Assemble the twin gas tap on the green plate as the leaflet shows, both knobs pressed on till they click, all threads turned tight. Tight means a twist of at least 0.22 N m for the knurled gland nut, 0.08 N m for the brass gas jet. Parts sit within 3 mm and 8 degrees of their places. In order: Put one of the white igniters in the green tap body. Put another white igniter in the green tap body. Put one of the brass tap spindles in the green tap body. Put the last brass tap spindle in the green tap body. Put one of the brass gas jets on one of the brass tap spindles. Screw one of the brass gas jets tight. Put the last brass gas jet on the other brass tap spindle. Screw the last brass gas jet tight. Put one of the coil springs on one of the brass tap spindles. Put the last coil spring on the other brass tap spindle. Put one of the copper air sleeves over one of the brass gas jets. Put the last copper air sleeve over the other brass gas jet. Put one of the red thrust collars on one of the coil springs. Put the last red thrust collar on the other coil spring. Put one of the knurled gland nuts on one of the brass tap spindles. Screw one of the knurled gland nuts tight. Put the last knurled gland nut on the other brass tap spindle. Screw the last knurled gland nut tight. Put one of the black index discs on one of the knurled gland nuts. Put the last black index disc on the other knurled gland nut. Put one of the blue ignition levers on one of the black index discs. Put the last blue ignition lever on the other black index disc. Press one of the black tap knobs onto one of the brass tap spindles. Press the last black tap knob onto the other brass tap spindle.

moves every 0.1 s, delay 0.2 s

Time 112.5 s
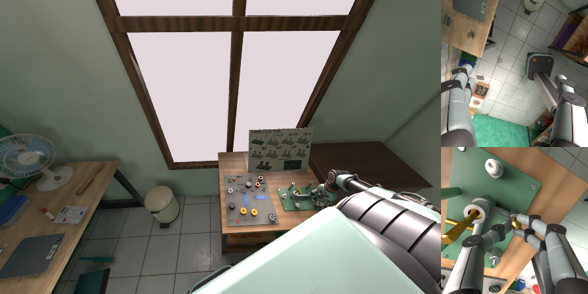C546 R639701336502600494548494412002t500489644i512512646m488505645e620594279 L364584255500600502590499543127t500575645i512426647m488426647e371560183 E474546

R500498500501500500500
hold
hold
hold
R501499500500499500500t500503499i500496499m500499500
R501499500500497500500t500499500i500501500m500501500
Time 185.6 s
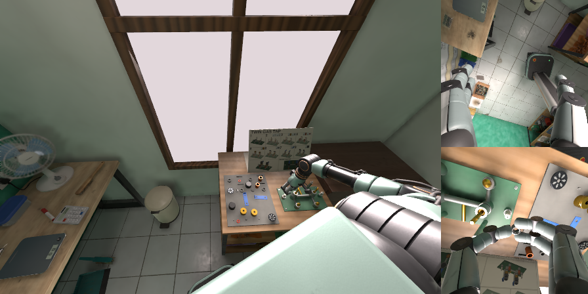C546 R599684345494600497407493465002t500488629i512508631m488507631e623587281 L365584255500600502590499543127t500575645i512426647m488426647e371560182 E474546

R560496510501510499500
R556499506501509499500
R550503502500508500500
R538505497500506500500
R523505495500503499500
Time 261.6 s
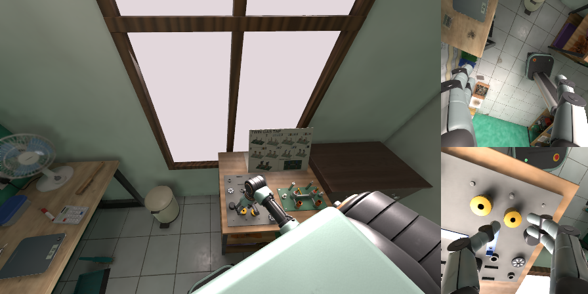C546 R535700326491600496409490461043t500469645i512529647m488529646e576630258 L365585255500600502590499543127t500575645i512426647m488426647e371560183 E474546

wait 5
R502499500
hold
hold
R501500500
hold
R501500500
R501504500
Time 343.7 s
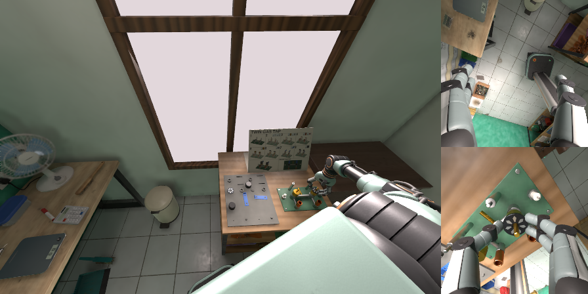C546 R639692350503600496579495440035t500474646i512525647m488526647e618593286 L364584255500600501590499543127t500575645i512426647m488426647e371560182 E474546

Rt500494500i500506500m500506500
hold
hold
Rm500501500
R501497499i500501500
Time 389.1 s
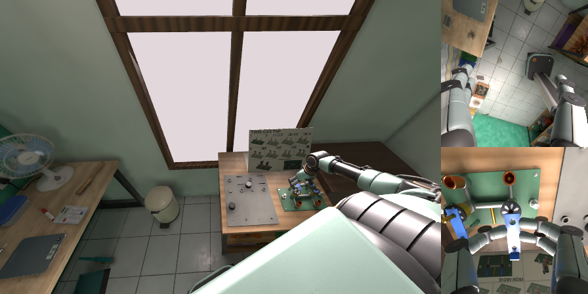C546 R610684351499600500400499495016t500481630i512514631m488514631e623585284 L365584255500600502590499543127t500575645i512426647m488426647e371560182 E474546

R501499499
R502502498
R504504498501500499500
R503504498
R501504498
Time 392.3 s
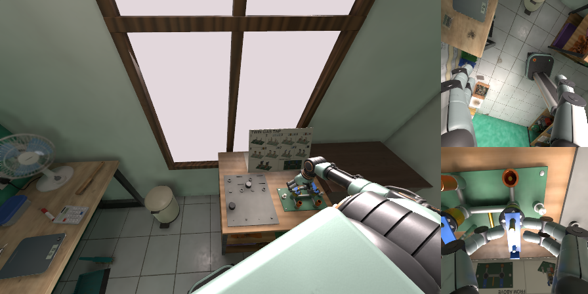C546 R611692351500600501400500495027t500476629i512521631m488521631e619595281 L365584255500600502590499543127t500575645i512426647m488426647e371560183 E474546

R500493500
R501483500
R497477499t500493501i500508500m500508500
R489478498t500491501i500509500m500509500
R475485496499500501500
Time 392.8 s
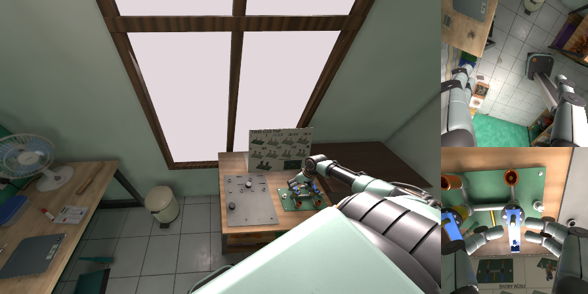C546 R611687351500600501400500495031t500475629i512523631m488523631e622588282 L365584255500600502590499543127t500575645i512426647m488426647e371560182 E474546

R459493494t500496500
R448500493500500502500
R445505492
R442509491500500501500
R443512491500500501500
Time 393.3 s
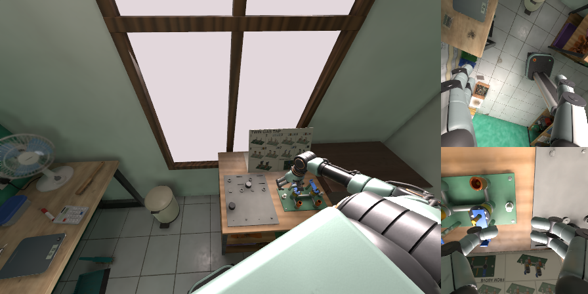C546 R591684348498600500400498495047t500467630i512531631m488531631e621591281 L365584255500600501590499543127t500575645i512426647m488426647e371560182 E474546

R444514490500500502500
R444515489
R445515489500500501500
R444517488500500502500
R445517487
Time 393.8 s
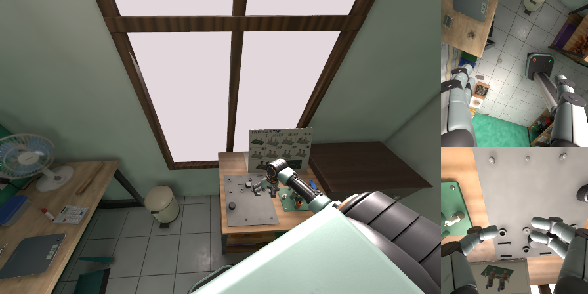C546 R560691343496600500400496495047t500467630i512531631m488531631e600617274 L365584255500600502590499543127t500575645i512426647m488426647e371560183 E474546

R447517487
R448516488500500501500
R452514488
R462510491
R472507494501500501500
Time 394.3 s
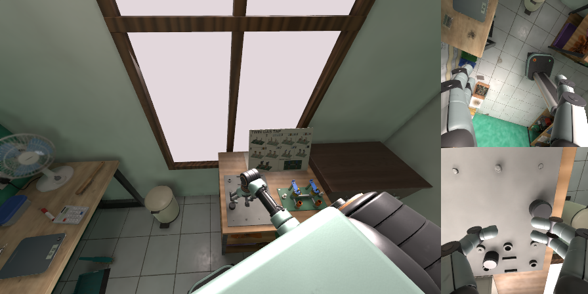C546 R530701337494600500400494495047t500467630i512531631m488531631e570631267 L365585255500600502590499543127t500575645i512426647m488426647e371560183 E474546

R484504496
R495501498
hold
hold
hold
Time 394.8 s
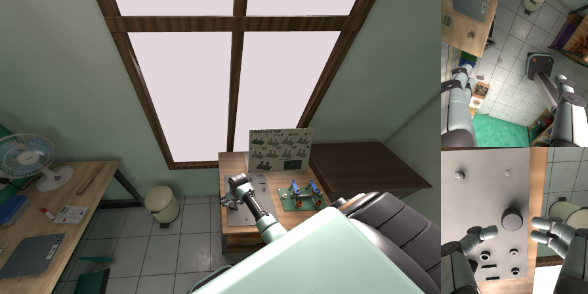C546 R519703335494600500400494495047t500467630i512531631m488531631e557633264 L365585255500600502590499543127t500575645i512426647m488426647e372560183 E474546

hold
hold
R502499500
hold
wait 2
R502505499
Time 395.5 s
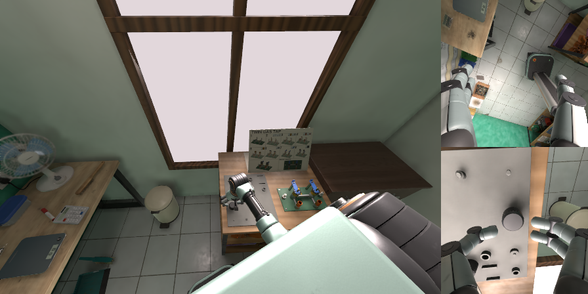C546 R520703335493600500400494495047t500467630i512531631m488531631e557633264 L365585255500600502590499543127t500575645i512426647m488426647e371560183 E474546

R502510498499499501500
R502513498
R501513499
R501510499
R501506499
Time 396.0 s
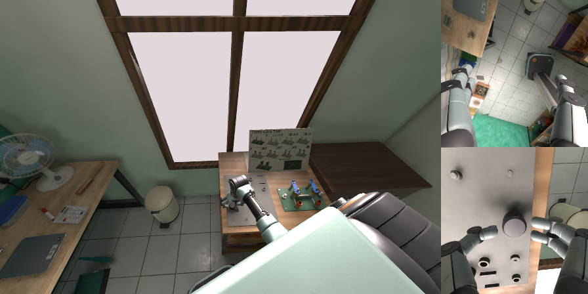C546 R520708334493600499400493494047t500467630i512531631m488531631e558633264 L365585255500600502590499543127t500575645i512426647m488426647e371560183 E474546

hold
hold
R501499500t500503500i500496500m500495500
Rt500504500i500495500
Ri500495500m500495500
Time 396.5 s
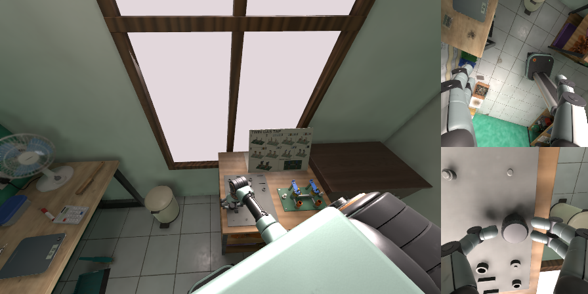C546 R520711334493600499400493494046t500468630i512531631m488531631e557633265 L365585255500600502590499543127t500575645i512426647m488426647e371560183 E474546

Rt500506500i500495500m500495500
Rt500505500i500495500m500495500
Ri500495500m500495500
Rt500503500i500495500m500495500
Rt500498499i500499499m500499499
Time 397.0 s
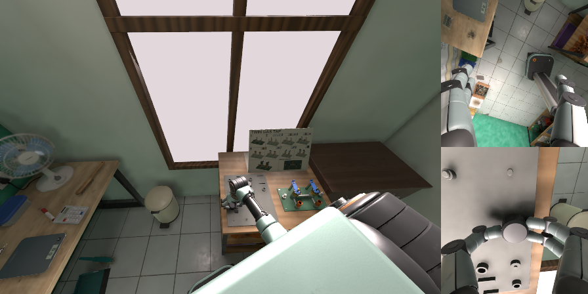C546 R520711334493600499400493494033t500474630i512524631m488524631e557633265 L365585255500600502590499543127t500575645i512426647m488426647e371560183 E474546

Rt500501498i500498498m500498498
Rt500505497i500496498m500496498
Rt500508497i500495498m500495498
R501497499
R501494499t500508498i500493498m500493498
R501490500
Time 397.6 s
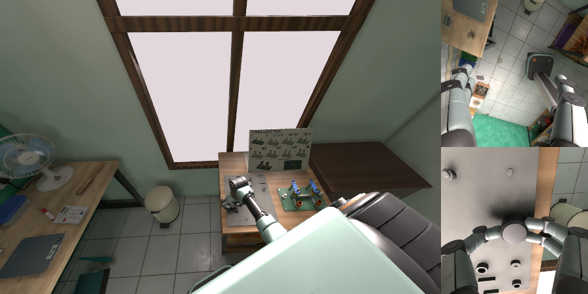C546 R520710334493600499400493494030t500475629i512522630m488521630e557633265 L365585255500600502590499543127t500575645i512426647m488426647e371560182 E474546

R501487500
R501484500
R501483500
R501486499
R501490499
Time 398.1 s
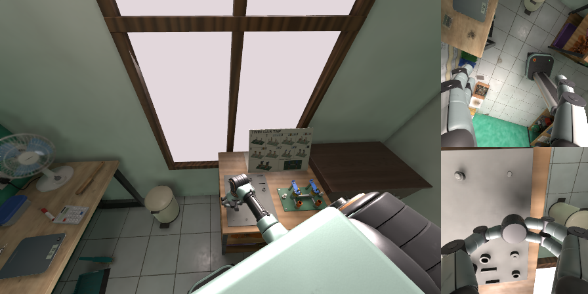C546 R520703334493600500400493494029t500475629i512522630m488521631e558633264 L365585255500600502590499543127t500575645i512426647m488426647e371560183 E474546

hold
R502498500
hold
hold
R512499501
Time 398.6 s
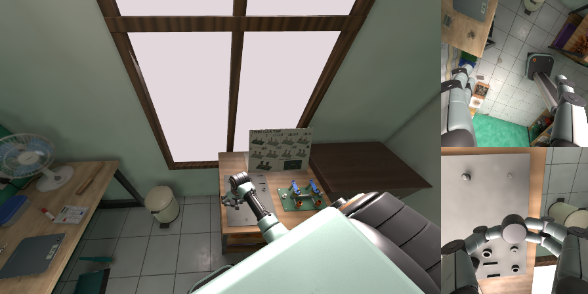C546 R520701334493600499400493494029t500475629i512522630m488521631e559633263 L365585255500600502590499543127t500575645i512426647m488426647e371560183 E474546

R526498503
R540494506
R550490508
R555487508
R556485508499501500500
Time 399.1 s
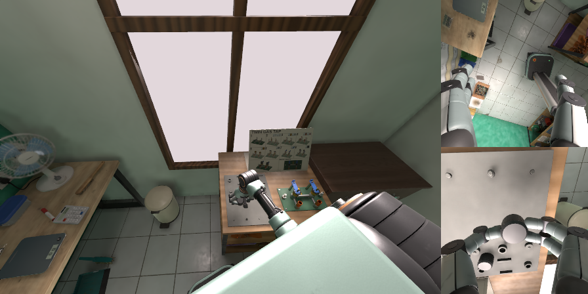C546 R536698337493600500400493494029t500475629i512521630m488521631e574631266 L365585255500600502590499543127t500575645i512426647m488426647e372560183 E474546

R555483508
R554482507
R554482507500501501500
R556483508
R556484508
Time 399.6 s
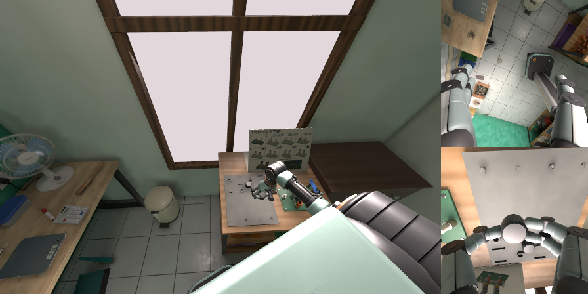C546 R565689341493600499400492495029t500475629i512521630m488521631e606613273 L365585255500600502590499543127t500575645i512426647m488426647e371560182 E474546

R556485508
R556487508
R554490507
R551494507500501500500
R545497506
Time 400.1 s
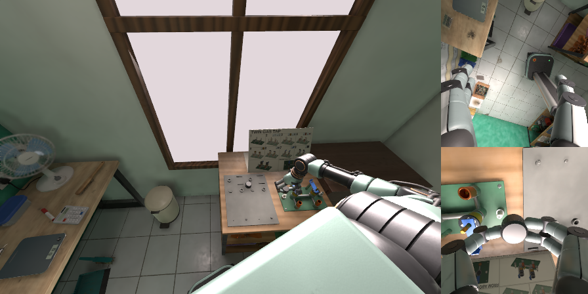C546 R595682346492600499400492496029t500475629i512521630m488521631e625584283 L364584255500600502590499543127t500575645i512426647m488426647e371560182 E474546

R534499504
R523500502
R512500500
hold
hold
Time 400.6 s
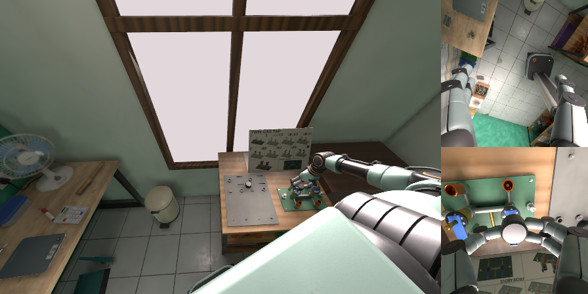C546 R612682348492600499400492497029t500475629i512521630m488521631e626577285 L364584255500600502590499543127t500575645i512426647m488426647e371560182 E474546

hold
hold
hold
R499499498
hold
hold
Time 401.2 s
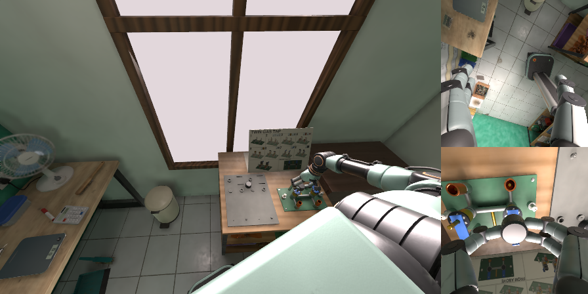C546 R612682348492600499400492497029t500475629i512521630m488521631e626577285 L365584255500600502590499543127t500575645i512426647m488426647e371560182 E474546

hold
R500502499
R500505499
R500505499
R501503499
R500504499
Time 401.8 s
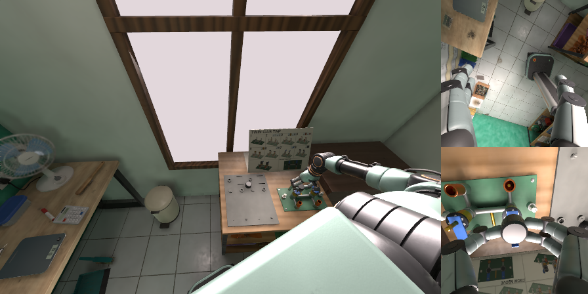C546 R611684348492600499400492497029t500475629i512521630m488521631e625581284 L365584255500600502590499543127t500575645i512426647m488426647e371560182 E474546

R500504499
R500503499
hold
hold
hold
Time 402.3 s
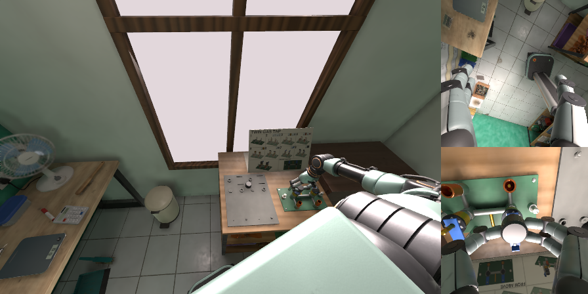C546 R611686348492600499400492497029t500475629i512521630m488521631e624584283 L365584255500600502590499543127t500575645i512426647m488426647e371560182 E474546

hold
hold
R501498499
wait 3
R501502499t500512494i500490496m500489495
R501505499t500516491i500486494m500486493
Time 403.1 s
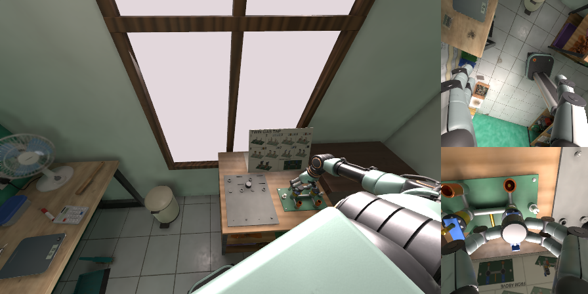C546 R612686348492600499400492497029t500475629i512521630m488521631e625584283 L365584255500600502590499543127t500575645i512426647m488426647e371560182 E474546

R500507499t500517491m500485493
R500507499t500518491i500485494m500484493
R500507499
R500507499
R500507499
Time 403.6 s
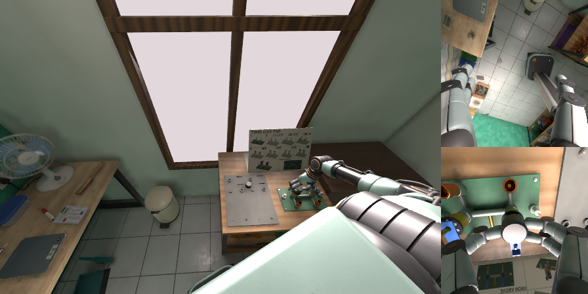C546 R611689348492600499400492497028t500475629i512521630m488521631e623588282 L365584255500600502590499543127t500575645i512426647m488426647e371560183 E474546

R500510499
R501512499
R501513499
hold
hold
